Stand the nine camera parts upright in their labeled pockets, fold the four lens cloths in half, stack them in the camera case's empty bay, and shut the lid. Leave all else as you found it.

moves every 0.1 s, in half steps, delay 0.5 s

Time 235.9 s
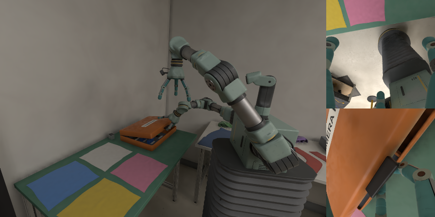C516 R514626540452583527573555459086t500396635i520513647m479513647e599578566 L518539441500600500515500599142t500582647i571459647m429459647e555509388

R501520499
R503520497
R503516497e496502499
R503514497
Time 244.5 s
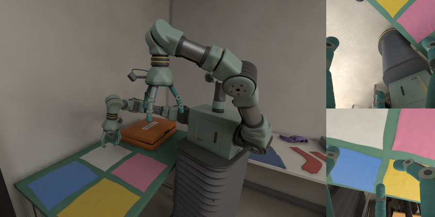C516 R427611443484599494564506423080t500425646i530517647m470517647e453574512 L499539376500600500434500575142t500582647i571459647m429459647e563509371

R470510614500534500500t500505500i499500500m501500500
R470510614500532500500t500503500i495497499m506497499
R470510614501532499500t500503500i501500500m500500499
R470508614500532497500i498499499m502499499
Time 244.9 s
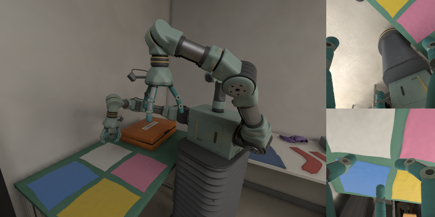C516 R424612453484599495556505417067t500447647i531518647m469518647e456575521 L499539377500600500434500575142t500582647i571459647m429459647e563509371

R469508616500534497500t500508498i494497498m506497498
R469510616500534497500t500501500i500501500m499500501
R469510616501534499500t500501500i503502501m496502501
R470510614501534499500
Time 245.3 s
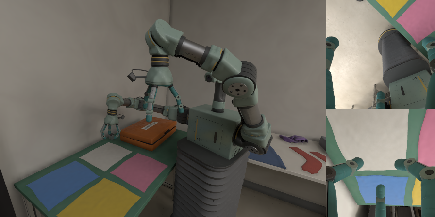C516 R419615472485599498539504408059t500459647i531518647m469518647e462576533 L499539377500600500434500575142t500582647i571459647m429459647e563509371

R470508614500534500500
R470510614499534499500
R470510614499534499500i501500500
R470516614500532497500
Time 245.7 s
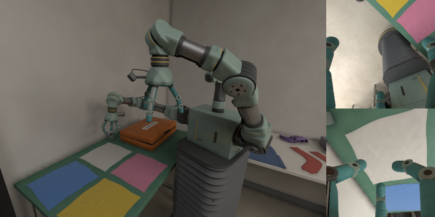C516 R412617494487599500518503402048t500465646i526515645m474515645e468577542 L499539377500600500434500575142t500582647i571459647m429459647e563509371

R471522610501530499500
R476538590501526499500
R481550567501518501500
R490556540501510501500
